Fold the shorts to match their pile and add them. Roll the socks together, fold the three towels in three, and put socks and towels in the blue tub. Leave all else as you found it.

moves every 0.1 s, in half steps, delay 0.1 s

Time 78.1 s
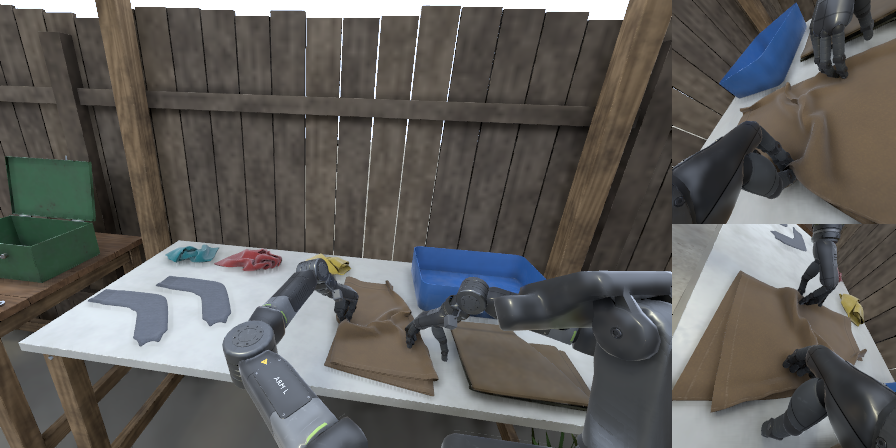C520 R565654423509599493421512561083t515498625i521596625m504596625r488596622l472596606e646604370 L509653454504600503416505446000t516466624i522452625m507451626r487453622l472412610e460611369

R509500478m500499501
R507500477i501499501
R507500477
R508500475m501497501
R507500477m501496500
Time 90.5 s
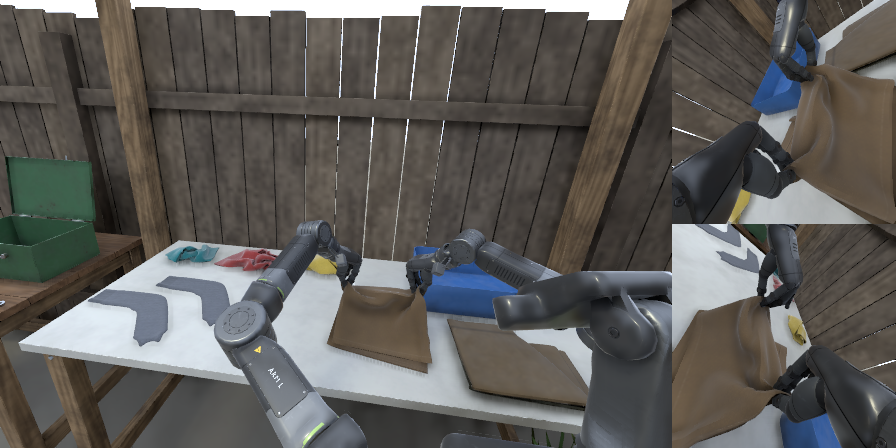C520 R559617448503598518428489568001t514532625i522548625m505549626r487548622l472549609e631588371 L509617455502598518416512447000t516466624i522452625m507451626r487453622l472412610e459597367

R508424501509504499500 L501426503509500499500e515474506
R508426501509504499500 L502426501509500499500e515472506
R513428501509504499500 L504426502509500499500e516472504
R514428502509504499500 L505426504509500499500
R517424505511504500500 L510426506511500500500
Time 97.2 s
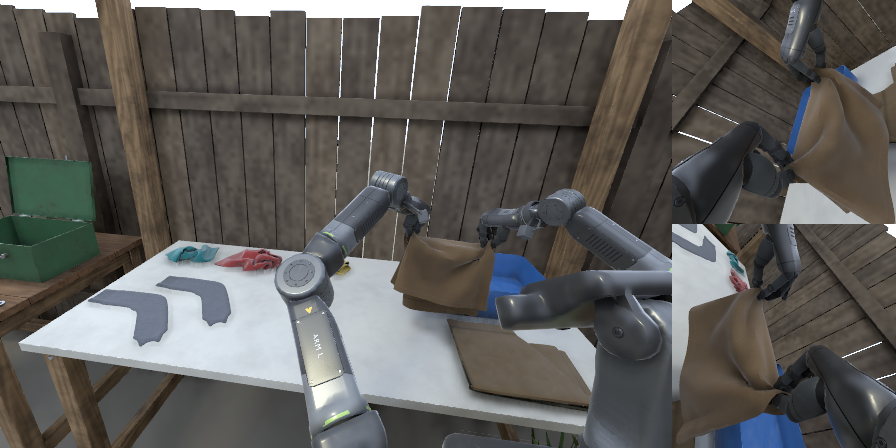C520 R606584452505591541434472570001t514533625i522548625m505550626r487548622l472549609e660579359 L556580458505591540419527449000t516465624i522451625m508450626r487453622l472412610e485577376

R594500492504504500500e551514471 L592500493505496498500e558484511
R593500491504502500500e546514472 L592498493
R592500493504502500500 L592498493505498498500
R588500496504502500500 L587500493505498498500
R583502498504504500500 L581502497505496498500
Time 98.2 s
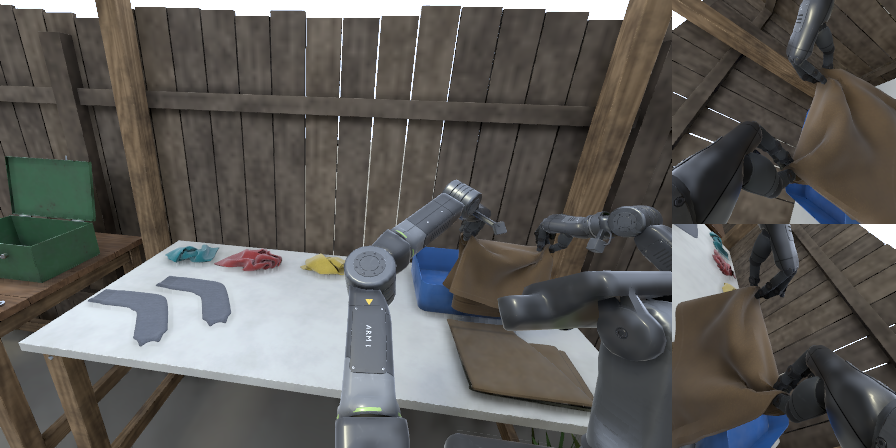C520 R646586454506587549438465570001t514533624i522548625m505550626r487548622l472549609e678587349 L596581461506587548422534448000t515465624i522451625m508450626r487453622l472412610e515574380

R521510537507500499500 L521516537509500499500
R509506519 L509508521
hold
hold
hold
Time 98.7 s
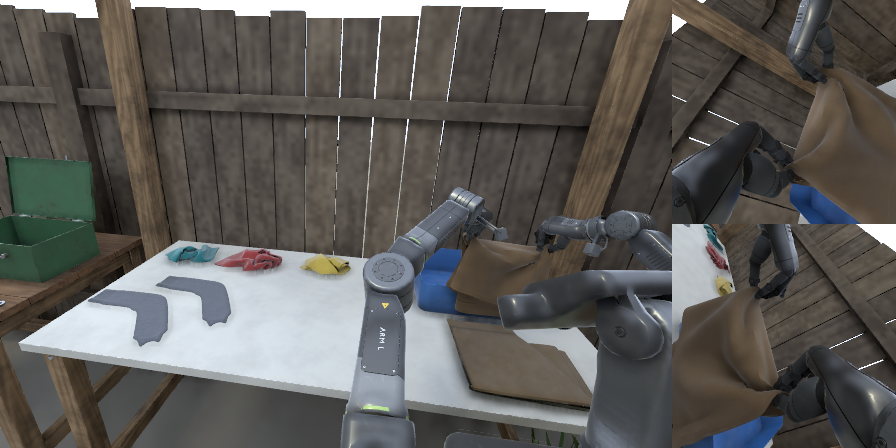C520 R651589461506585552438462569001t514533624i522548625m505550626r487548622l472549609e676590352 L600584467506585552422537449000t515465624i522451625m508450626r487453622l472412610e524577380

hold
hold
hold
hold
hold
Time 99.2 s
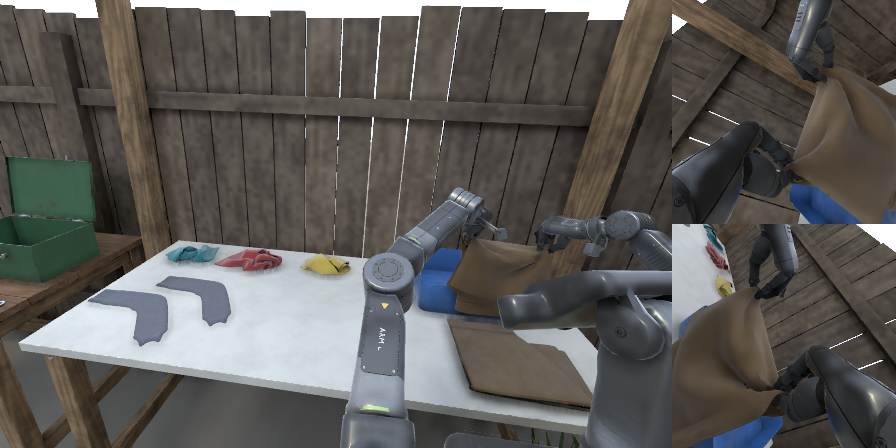C520 R650589461507585552438462569001t514533624i522548625m505550626r487548622l472549609e676590352 L600584467506585552422537449000t515465624i522451625m508450626r487453622l472412610e524577380

hold
hold
hold
hold
R499502493 L497502492
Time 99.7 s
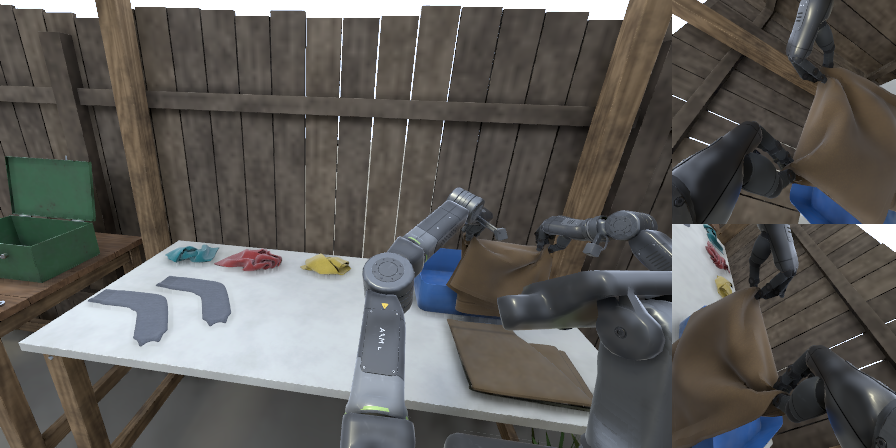C520 R650589461507585552438462569001t514533624i522548625m505550626r487548622l472549609e676590352 L600584467506585552422537449000t515465624i522451625m508450626r487453622l472412610e524577380

R496510488e511504489 L495510487
R495520481 L493522480
R495524476 L493526475
R494532472 L493534471e465508507
R495534470 L493534469e462504502
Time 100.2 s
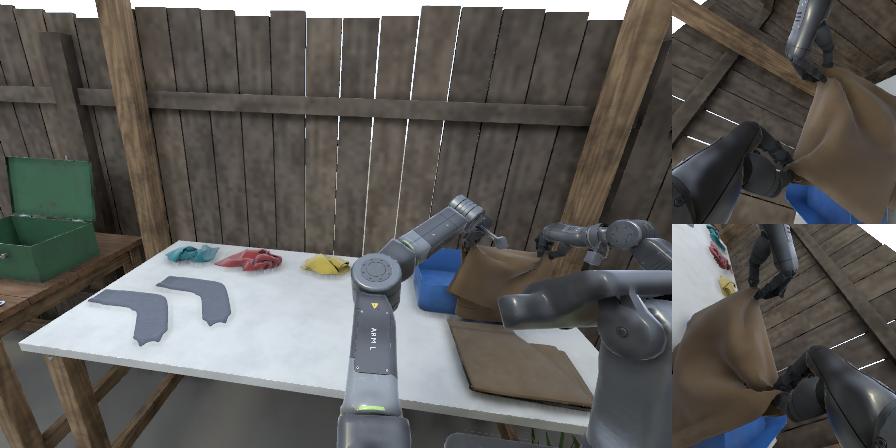C520 R650594457507585553438462569001t514533624i522548625m505550626r487548622l472549609e681593347 L600590463507585553422537449000t515465624i522451625m508450626r487453622l472412610e516578382

R495534470 L492536466e462506502
R494530467 L493530465e467506501
R495534465 L493534465e473508502
R495530465 L492530466
R495524465 L491526464
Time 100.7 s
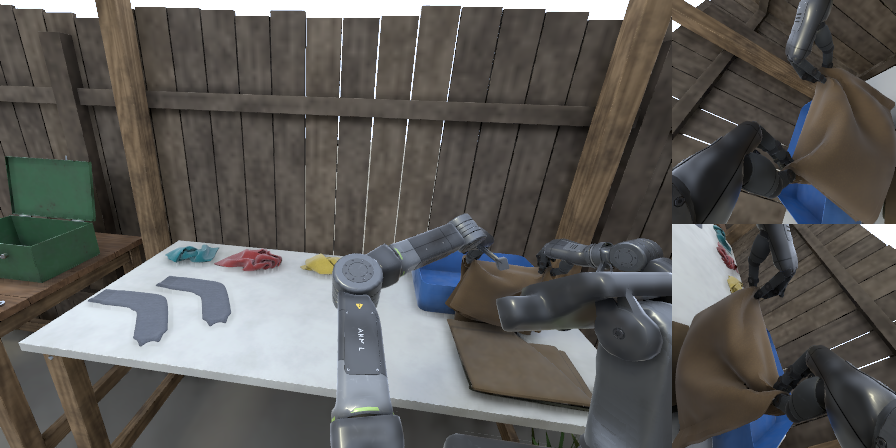C520 R649603450507585553438462569001t514533624i522548625m505550626r487548622l472549609e687597342 L599598456507585553422537450000t515465624i522451625m508450626r487453622l472412610e509579382

R492522462 L491524459
R494516458 L492518458
R492514456 L493514454
R493512454 L491512453
R493512454e518502466 L491512453e477496497
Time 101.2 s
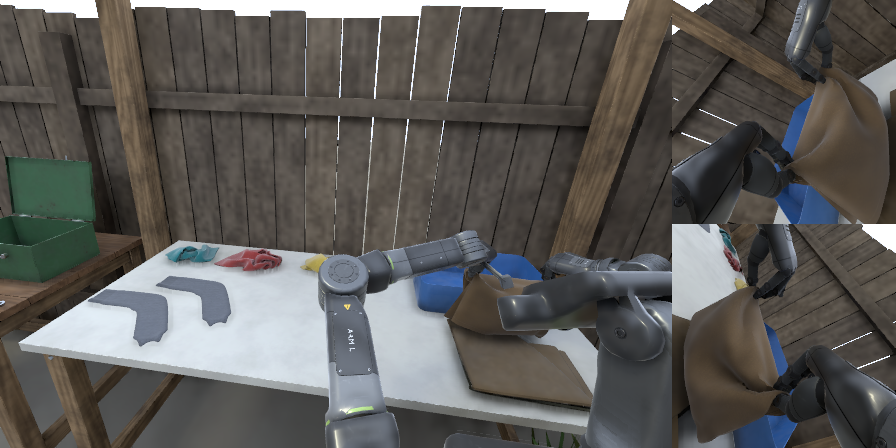C520 R648608440507585553438462569001t514533624i522548625m505550626r487548622l472549609e692600334 L598604446507585553422537449000t515465624i522451625m508450626r487453622l472412610e502580382

R493512454 L491514453e478498495
R492514456 L491516455e482500497
R492518458 L490518457e484502498
R494520458498500499500 L494520458e487504499
R495516461 L493520460498500499500e489506500
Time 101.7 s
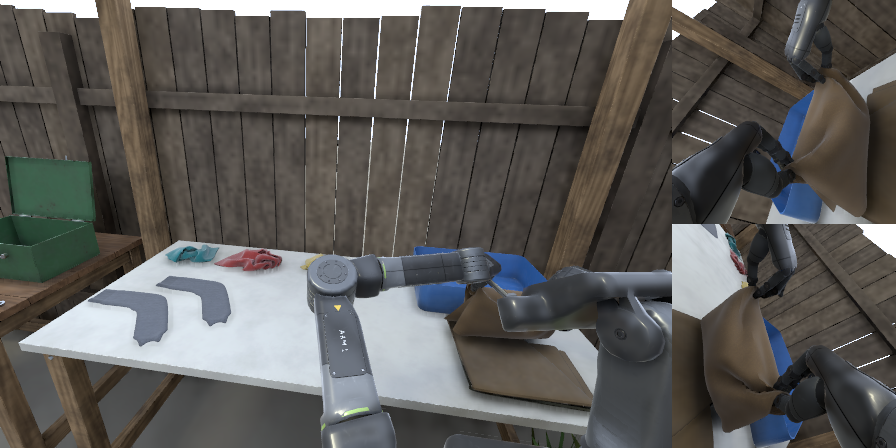C520 R646613428507585553438462569001t514533624i522548625m505550626r487548622l472549609e698602323 L596609434507585553422538450000t515465624i522451625m508450626r487453622l472412610e496580381

R494518463 L493520465e489506500
R494512472 L493514471
R496510479 L495512476
R496504488 L496506488499500502500
R498500495498500499500
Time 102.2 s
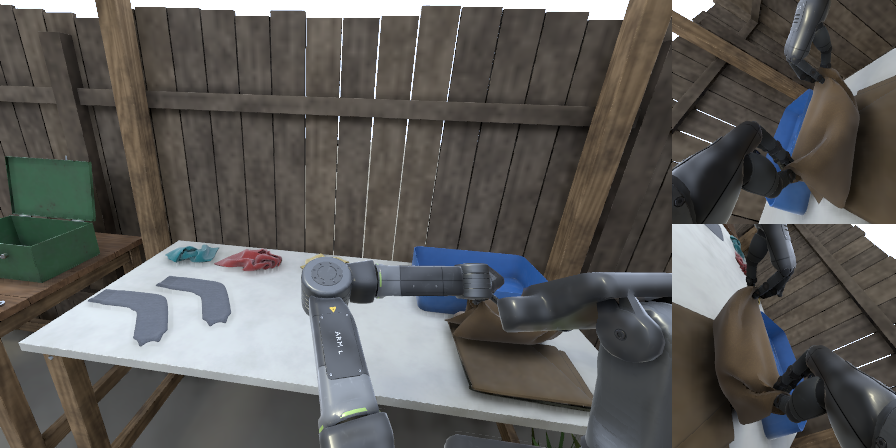C520 R645617422507585552438463569001t514533624i522548625m505550626r487548622l472549609e700604318 L595613428507585552422537449000t515465624i522451625m508450626r487453622l472412610e494581381

hold
hold
hold
L497496497
R498500495 L496498494
R496504490 L494504489
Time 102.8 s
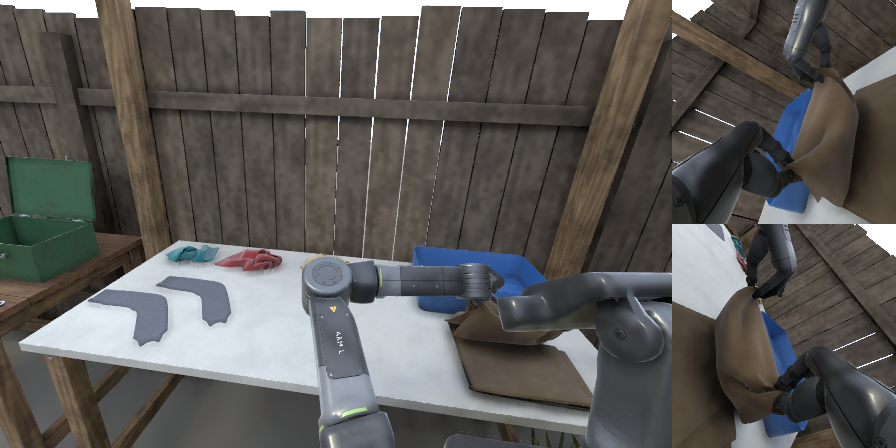C520 R645617422507585552438463569001t514533624i522548625m505550626r487548622l472549609e700603318 L595613428506585552422537449000t515465624i522451625m508450626r487453622l472412610e494581381

R495510481 L492512482498500499500
R493514475 L492518473
R493520471497500501500 L492522468
R493522469 L491526464
R493524469 L491528464497500501500
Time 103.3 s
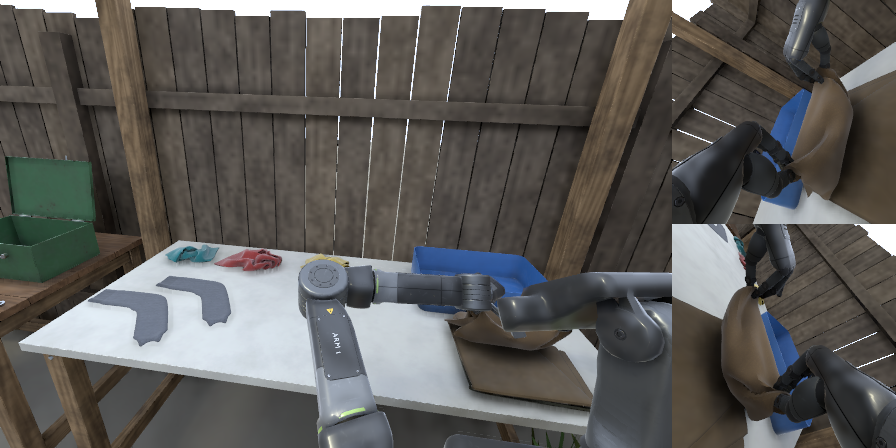C520 R644621417506586551438464569001t514533624i522548625m505550626r487548622l472549609e701605315 L594618422507586551422537449000t515465624i522451625m508450626r487453622l472412610e492582381

R492524468 L491528464
R492524468498500499500 L490528466
R492524466 L491530464498500499500e495512502
R494524467 L491528464e497508501
R494524467 L491528464497500501500
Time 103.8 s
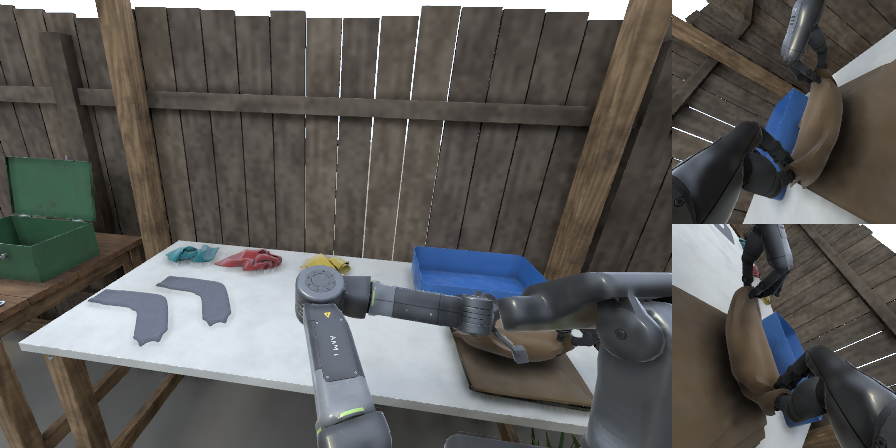C520 R643629409507586550438464570001t514533624i522548625m505550626r487548622l472549609e703606307 L592626413507586550422536448000t515465624i522451625m508450626r487453622l472412610e490586381

R493526469497500501500 L493532465
R495526470 L493532465497500501500
R495528470 L493530465
R495526470498500499500 L493530465
R495526470 L495530465497500501500
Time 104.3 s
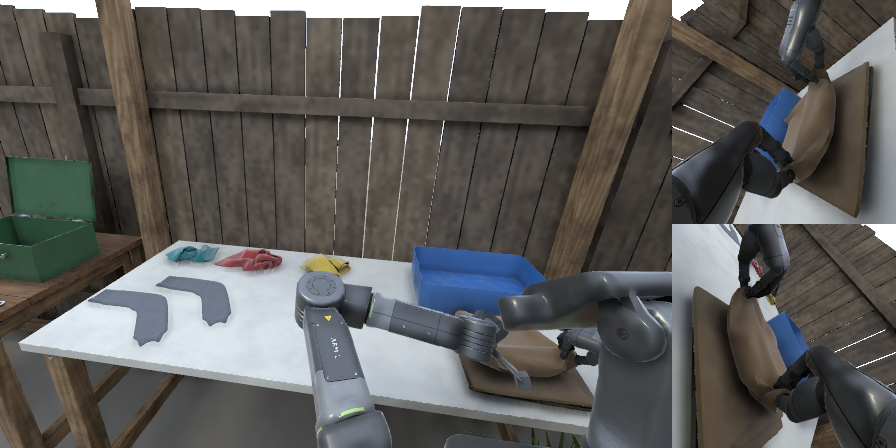C520 R642636401506587549438465570001t514533624i522548625m505550626r487548622l472549609e704608301 L591635404507587549422535448000t515465624i522451625m508450626r487453622l472412610e491590383

R495528470498500499500 L495532465
R495528470498500499500 L492532466e507514505
R495528470 L492532466e507514505
R495526470497500501500 L492530466498500499500e507516505
R494524472 L494528467
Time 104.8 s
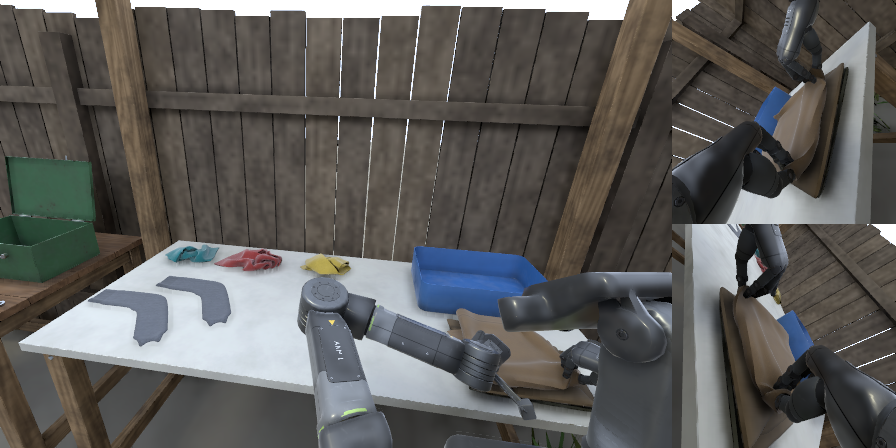C520 R641644394506588548438466570001t514533624i522548625m505550626r487547622l472549609e704608295 L590643396507588547422534447000t515465624i522451625m508450626r487453622l472412610e493595384

R496522474 L494524472497500501500
R498520480496500498500 L497520477
R497516486 L495514485
L496512490
hold
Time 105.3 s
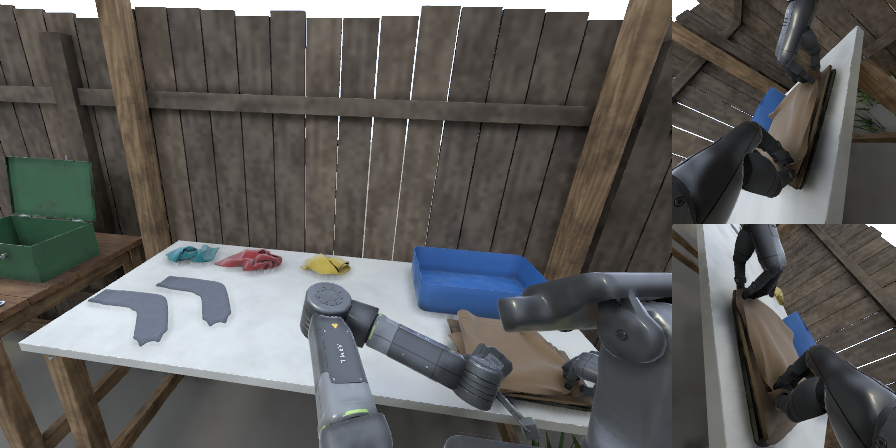C520 R640646391506587548437466570001t514533625i522549625m505550626r487547622l472549609e704609292 L590646392507588548422535447000t516464624i522451625m507450626r488453622l472412610e494597385

R500510496
hold
Rt505537483i497479490m500487494 L496508494t504466484i497521490r500499500
R500504496t503524491i498492496m499498498r499509502l497509502 L496504494t502479491i498508496m497502497r499492501l500499500
R500498496t501497499i500516502m498515500r498524503l496522503 L496498494t500506500i500483502m497483501r497473503l501500500
R502494496t500476501i500532501m498531500r499532501l500535500 L497492497t500525501i500468501m498472501r499461502l501502500
R501488498t501470500i500532499m500528499r500529499l503527498 L496486498t500531500i500467499m499468499r500466499l501502500
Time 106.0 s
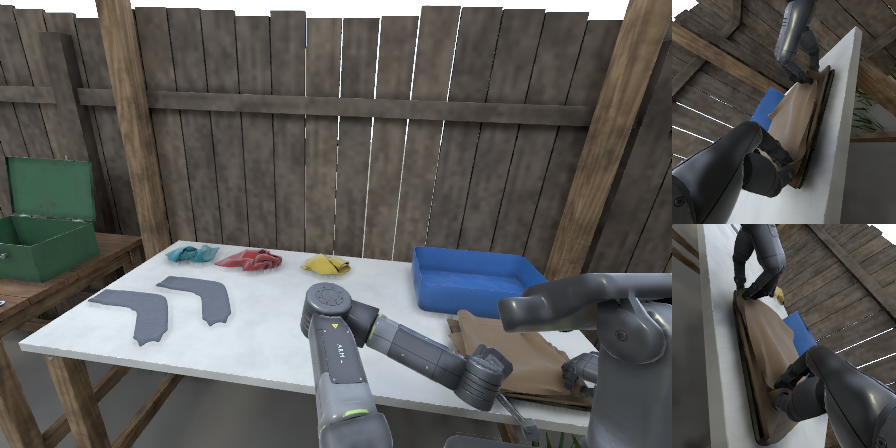C520 R640646390506588547438467571008t514535624i521557627m504558626r486563624l469564612e704609292 L589646391506588547422533447008t515465623i521443626m505441626r486438624l472412609e494597385

R499486497497500501500t501471499i500526497r502516498l503517497 L496484498498500499500t500526500i500474497r501486498l501500500
R500488496496500500500t501485498i500517496m500510499r501508498l502507498 L493488497496500500500t500510499r501495498
R502492494496500500500t500498500i500511497m500505500r501503499 L491492496493500501500t500502500i500497500m500498500r501500499
R502492494496500500500t499504501 L492494494493500501500i500502501l500499499
R505494493493500501500i500498501 L493494495494500500500t500499500l499498499
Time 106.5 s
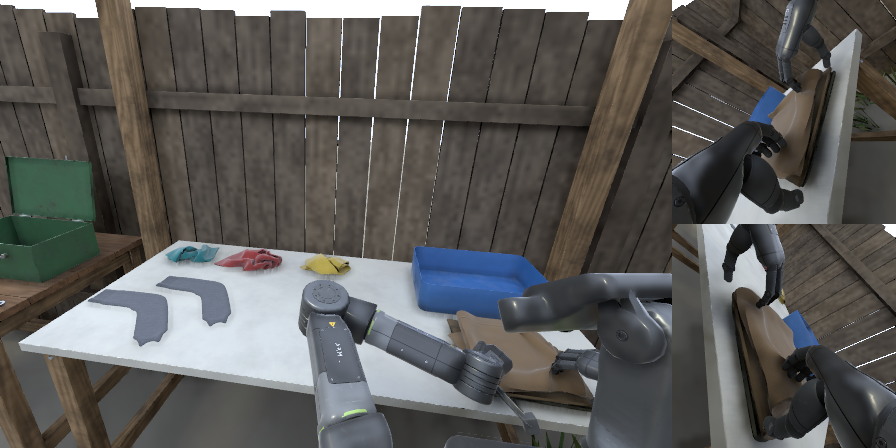C520 R641644389505590544438468572070t515504624i521592623m504586625r487586622l472588609e704608291 L588644391506590543422531446065t515493624i521412625m504414625r487414622l473412610e492595384

R505492493493500501500t500503500i500494502 L493494495496500500500l500499500
R505494493494500500500i500493502 L491494496496500500500
R503494493496500500500 L491494496494500500500
R503494493496500500500i500498501 L491492496494500500500
R502490494493500501500 L492492494493500501500l499499500
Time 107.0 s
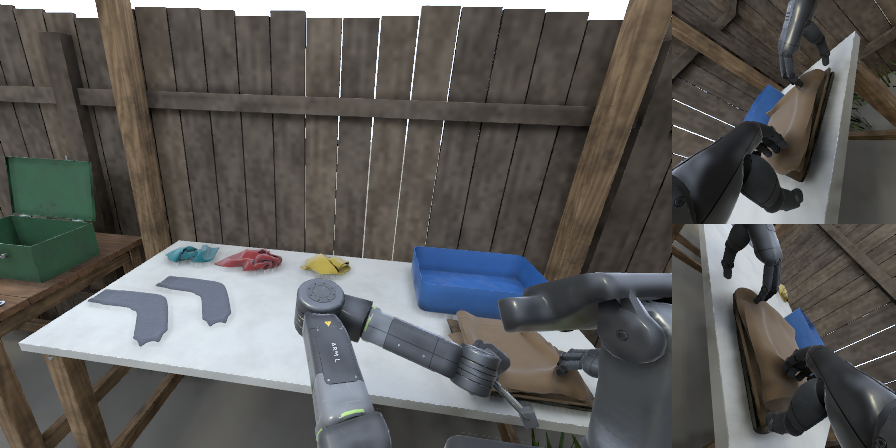C520 R643643388505592540438472573063t515508624i521586625m504586625r488586622l473588609e704608290 L587643390506592539422529445063t515492624i521414625m504414625r487414622l473411609e490594383

R502484496491500501500 L493484495493500501500e496480494
R499476497491500501500 L497472497490500502500
R499464497488500502500 L496458498486500503500
R501456498484500502500 L494450500482500501500
R503450499481502503500 L490446502480502500500
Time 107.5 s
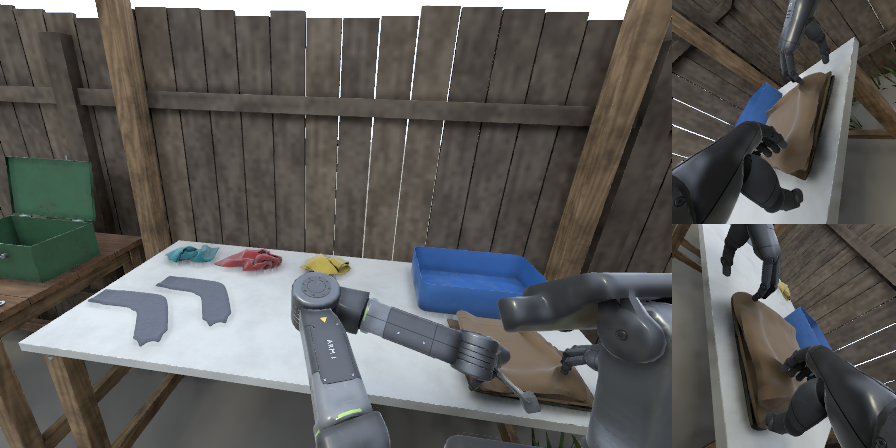C520 R643638387504595531438477575062t515508624i521586626m504586625r488586622l473588609e704607294 L586637389504595530421521442063t515492624i521414625m504414625r487414622l472411609e487588381

R504450502482502501500 L489448506481504503500
R506450507484504502500 L486450514483504504500
R510452513484504502500e497482538 L483450519486504503500e480476485
R511454520484506502500 L478452528487504501500
R513454525486506503500 L472456536487504501500
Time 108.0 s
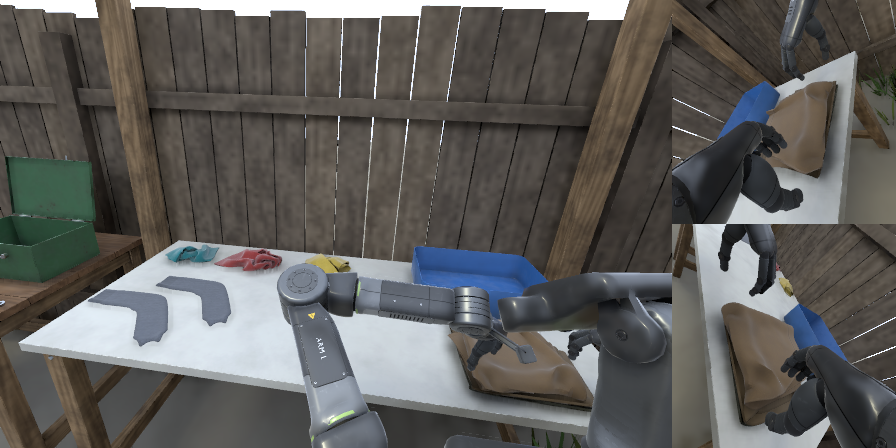C520 R646626388502599517441488580062t515508624i521586626m504586625r488586622l473588609e703603303 L583625392502599516419511442063t515492624i521414625m504414625r487414622l472410609e482582377

R517458531486504503500 L467460543487506501500
R520458536487504501500 L465462548487506501500
R520464541487504501500 L463468552488504502500
R519468538488506502500 L463474552488504502500
R517474533490504502500 L468482545490504502500
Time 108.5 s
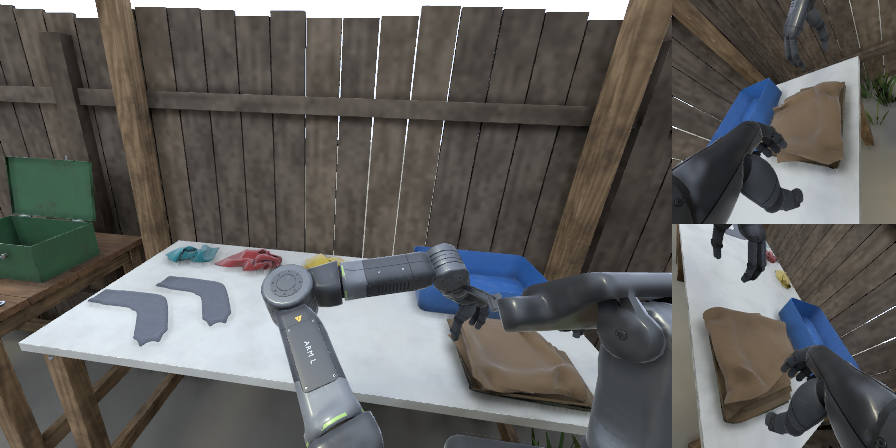C520 R650617396501600505444496583062t515508624i521586626m504586625r488586622l473588609e701600313 L576616402502600505417504445063t515492624i521414625m504414625r487414622l472410609e477583376

R513480525494502500500 L475486535493502501500
R507488514 L486492518
R502494505500502500500
hold
L499498497500500500500
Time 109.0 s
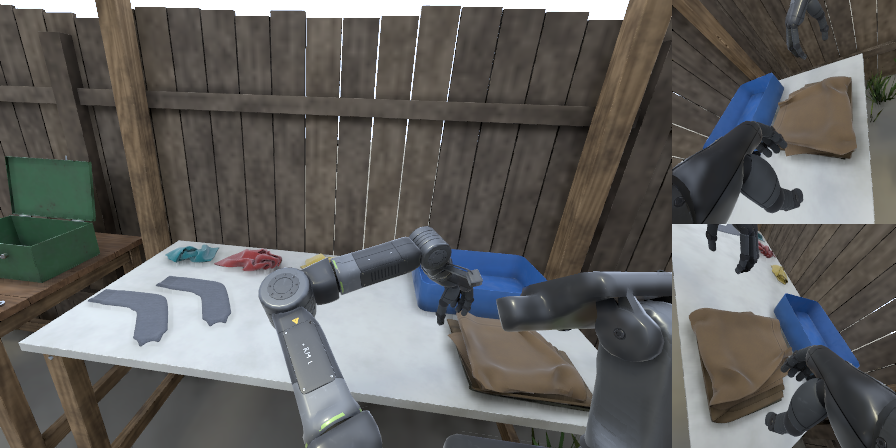C520 R653614402499600500446500584062t515508624i521586626m504586625r488586622l473588609e699599319 L571614410501600500416500446063t515492624i521414625m504414625r487414622l472410609e477585376

hold
hold
hold
hold
R494496498 L494498498
hold
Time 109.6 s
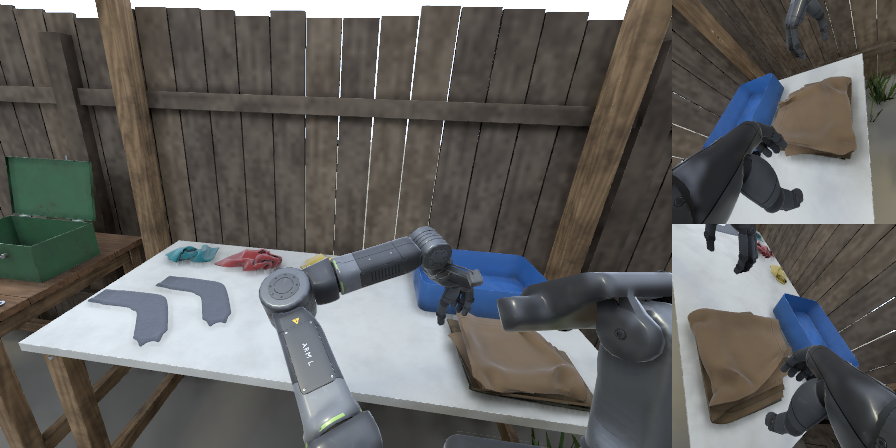C520 R653614402499600500446500584062t515508624i521586626m504586625r488586622l473588609e699599319 L571614410500600500416500446063t515492624i521414625m504414625r487414622l472410609e477585376

R494498498
hold
hold
hold
R500502506499496497500
R499508517499490497500
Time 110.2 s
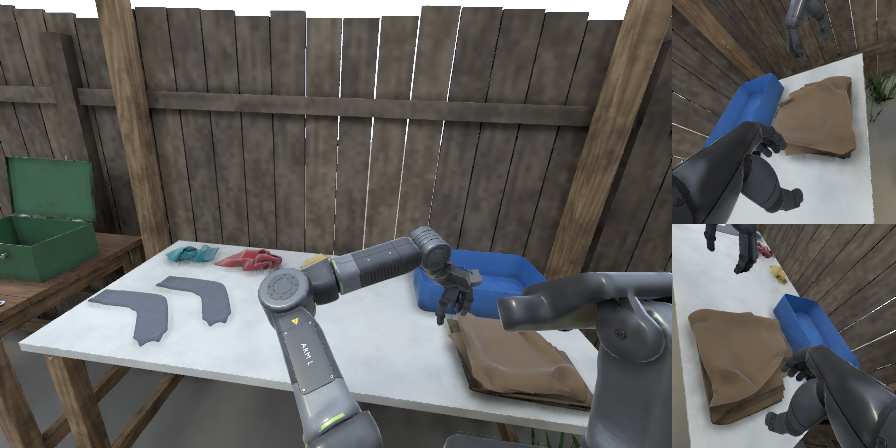C520 R653614402500600500446500584062t515508624i521586626m504586625r488586622l473588609e699599320 L570614410500600500416500446063t515492624i521414625m504414625r487414622l472410609e476585376

R501516529497484497500
R501522535497480497500
R501528539497478497500
R501530539498476495500
R502534538496476494500
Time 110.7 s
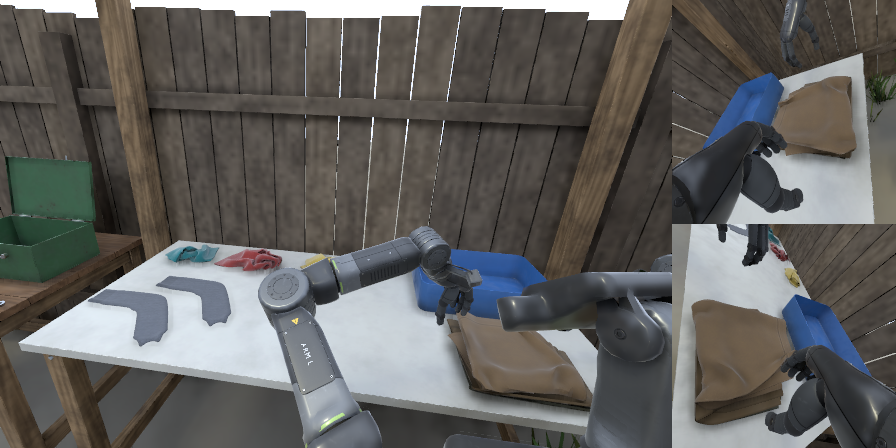C520 R654620410502600498434503575062t515508624i521586626m504586625r488586622l473588609e696600327 L570614410500600500416500446063t515492624i521414625m504414625r487414622l472410609e476585376

R501534535496474494500 L496498498
R501536533495476496500e476506542
R502536531498476495500e476504536
R502538527498476495500
R499538523496474494500
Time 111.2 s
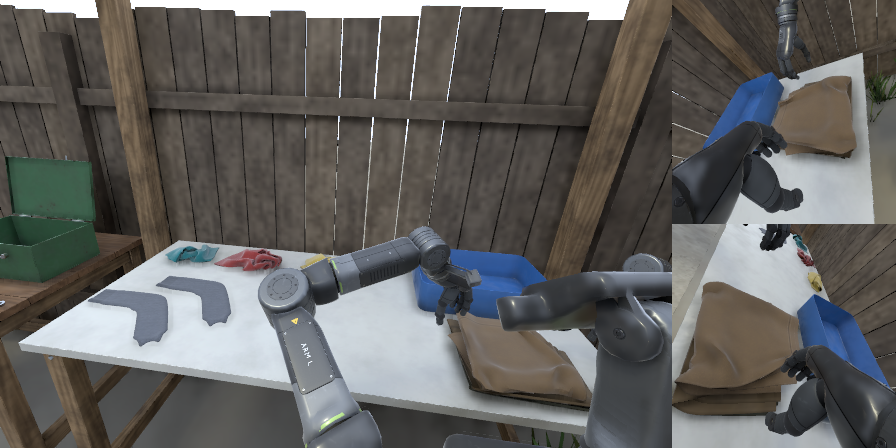C520 R655629419508600495419509558062t515508624i521586626m504586625r488586622l473588609e690601337 L570614410500600500416500446063t515492624i521414625m504414625r487414622l472410609e476585376

R499540519496474494500
R499540519498478495500
R500542515499486497500
R501542513498494499500
R501542509
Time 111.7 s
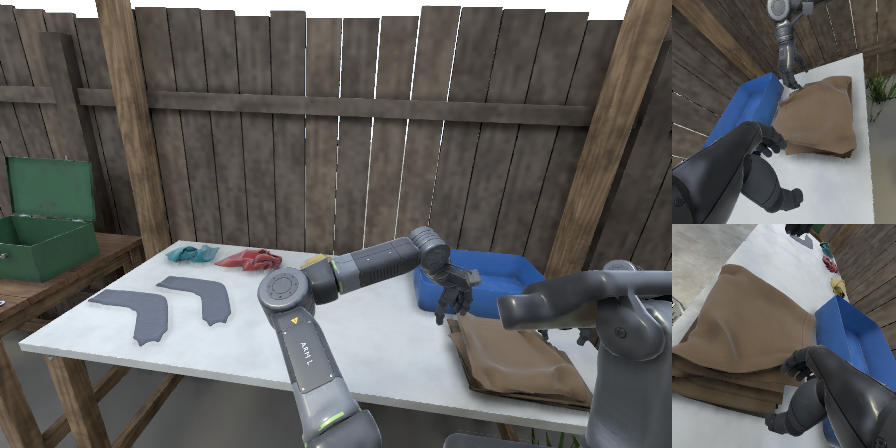C520 R655640424512599494411513543062t515508624i521586626m504586625r488586622l473588609e685605345 L570614410500600500416500446063t515492624i521414625m504414625r487414622l472410609e476585376

R501540509501500498500
R500534504
R499524502
R502524501
hold
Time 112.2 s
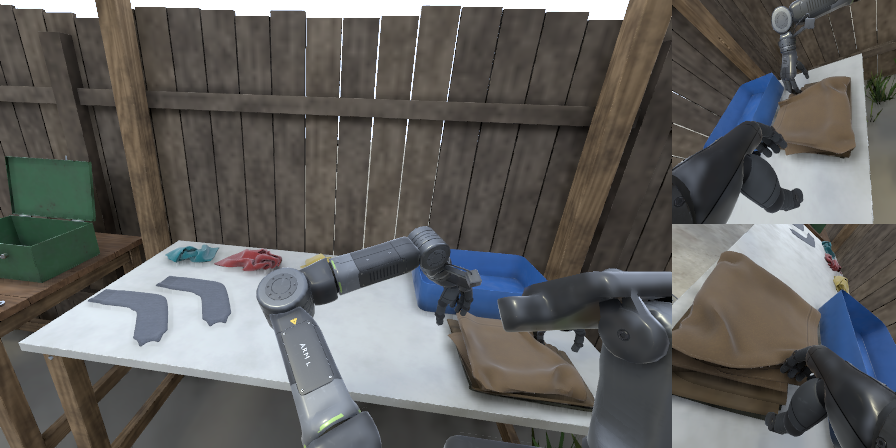C520 R655646426511599496410512543060t515508624i521583625m504583625r488586622l473588609e684608346 L570613409501600500416500446063t515492624i521414625m504414625r487414622l472410609e476585376

Ri499503500m499503501
Ri499504500m499504501
Rm499505501
R503518499i499505500
R503512499i499506501m499506502
R503508499m499507502
R503502499i499506501
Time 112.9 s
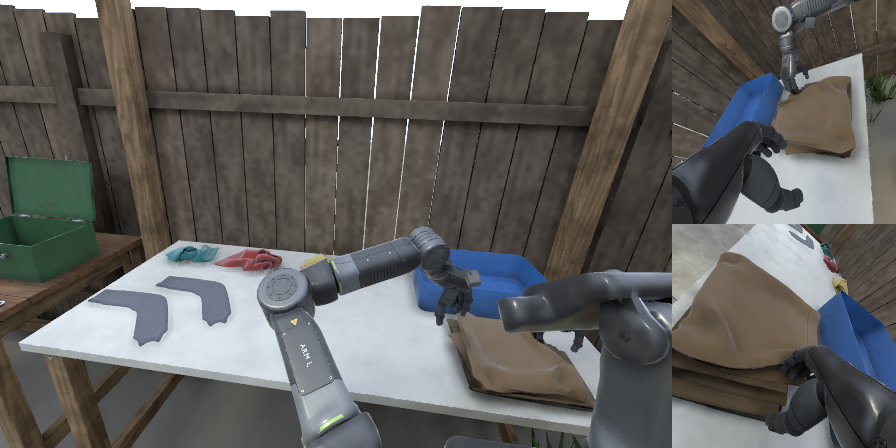C520 R655646426510599495410511542060t515508624i521584625m504584625r488586622l473588609e684608346 L570614410501600500416500446063t515492624i521414625m504414625r487414622l472410609e476585376

R503502499i499506500m499506501
R505502498m499506501e502492501
R507504494e503492497
R512504492
R515504489m499502500
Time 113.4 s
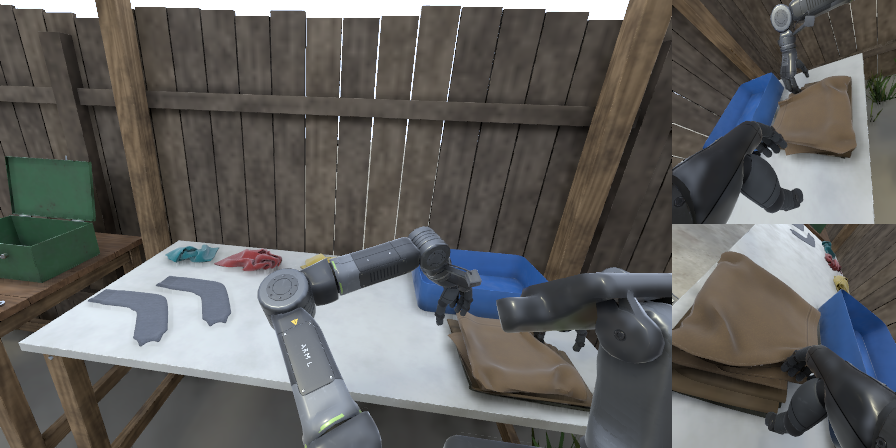C520 R656646425511599495410513542065t515508624i521588626m504589626r488586622l473588609e684607345 L570614410501600500416500446063t515492624i521414625m504414625r487414622l472410609e476585376

R518504488i499500500m499500500
R521504487i500497500m500497500
R521504487i500495500m500495500 L501498498
R521504485i500494500m501494500
R520504484i500495500m501492500
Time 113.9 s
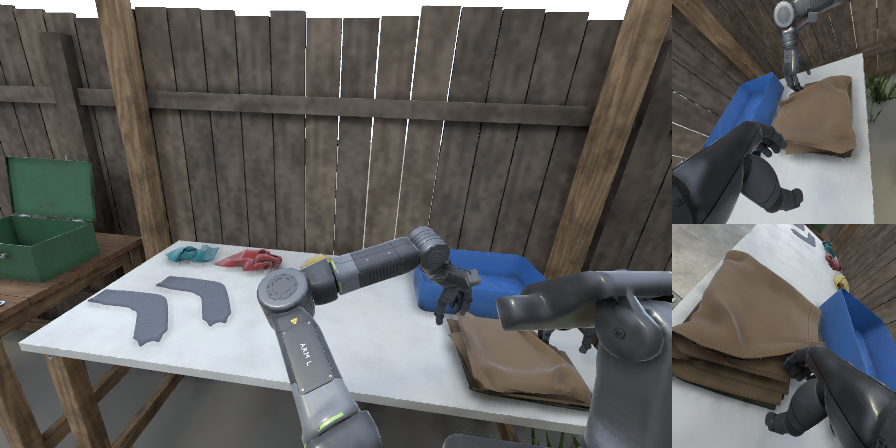C520 R659646424512599495410513542067t515508624i520590625m503592625r488586622l473588609e686607343 L570614410501600500416500446063t515492624i521414625m504414625r487414622l472410609e476585376

R516504487i500496500m501492500
R513502490i501496500m501494500
R509496493i501494501m500498500
R505484493m500501500
R501470492i500494501m500502500
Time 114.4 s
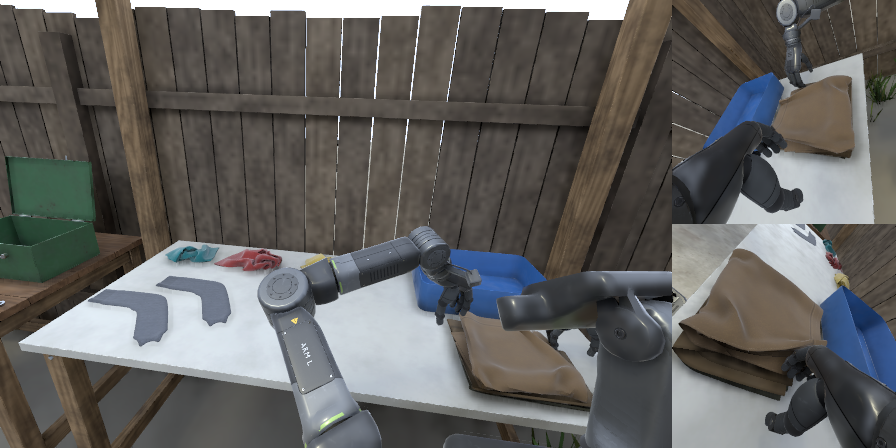C520 R663646421512599494411513543061t515508624i521586626m504583625r488586622l473588609e688607341 L570614410500600500416500446063t515492624i521414625m504414625r487414622l472410609e476585376

R497456492i500499500m500502500
R494456489i500502499
R489468485
R487478479
R485486474i500501500
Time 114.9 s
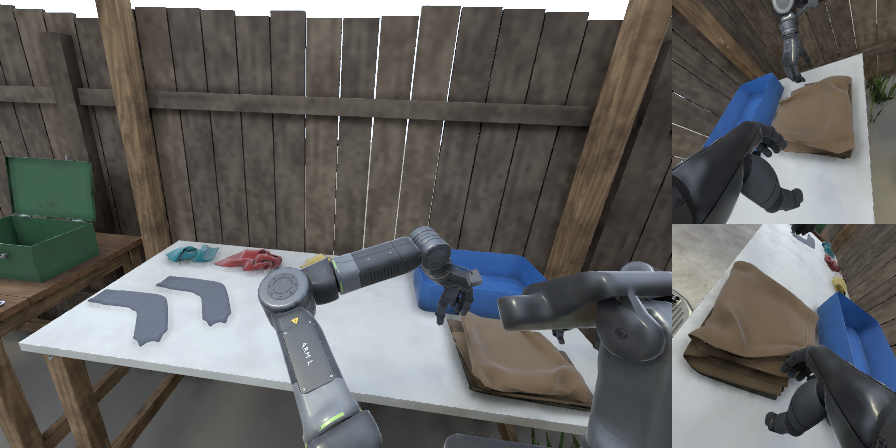C520 R663638419513599494411514543061t515508624i521584625m504585625r488586622l473588609e688605341 L570614410500600500416500446063t515492624i521414625m504414625r487414622l472410609e476585376

R483488467
R480490459e519496471
R474490452
R470492448
R469494444
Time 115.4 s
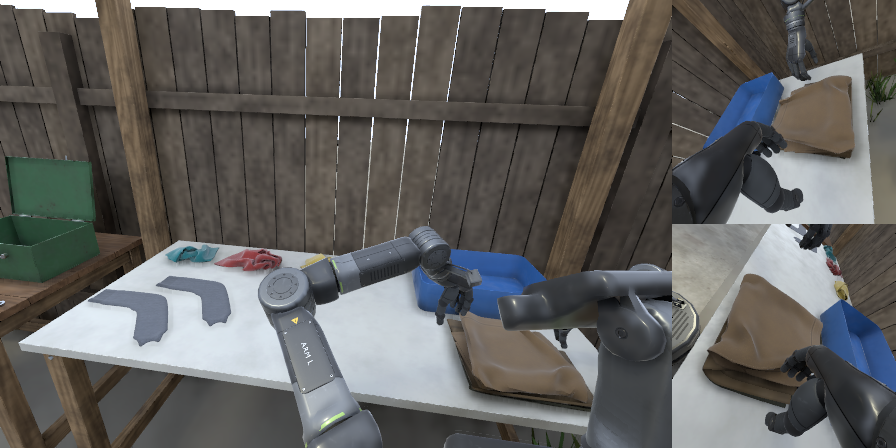C520 R658635410513599494411514543062t515508624i521585625m504585625r488586622l473588609e694604332 L570614410500600500416500446063t515492624i521414625m504414625r487414622l472410609e476585376

R470496442
R470496446
R475498455
R482498471
R491498485
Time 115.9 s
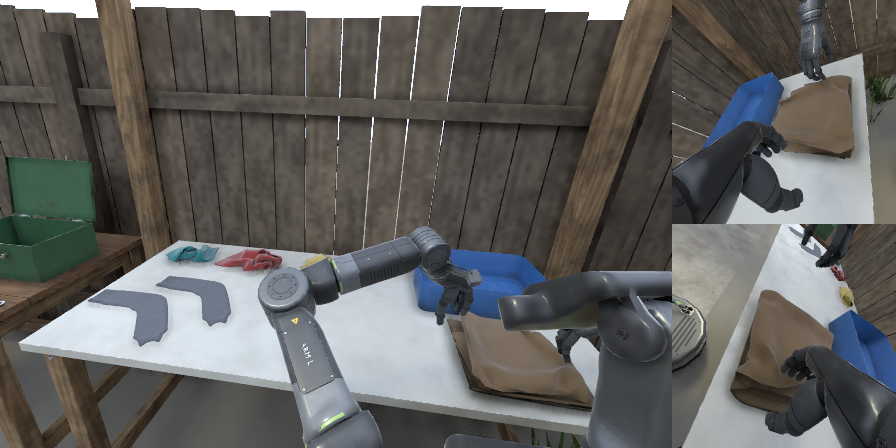C520 R651635397513599494411514543062t515508624i521585625m504585625r488586622l473588609e697605324 L570614410500600500416500446063t515492624i521414625m504414625r487414622l472410609e476585376

hold
hold
R497502497
R497506492
R496514488
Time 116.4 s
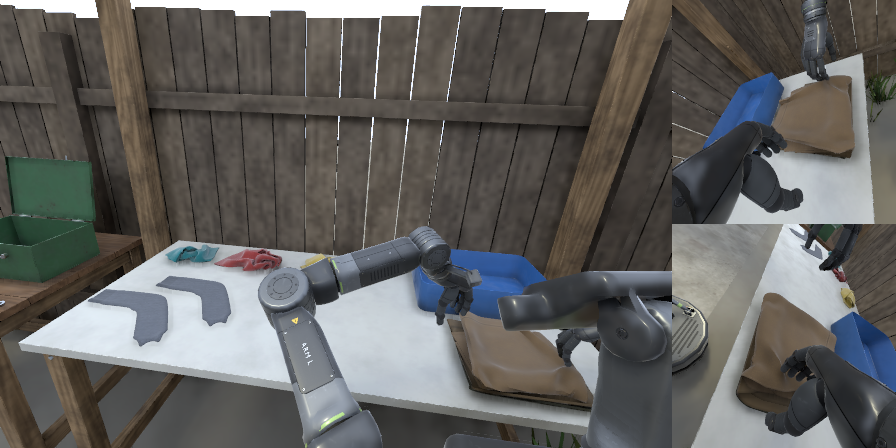C520 R650636396512599494411514543062t515508624i521585625m504585625r488586622l473588609e698605324 L570614410500600500416500446063t515492624i521414625m504414625r487414622l472410609e476585376

R497520486
R495524485
R495524485
R494524484
R496524483
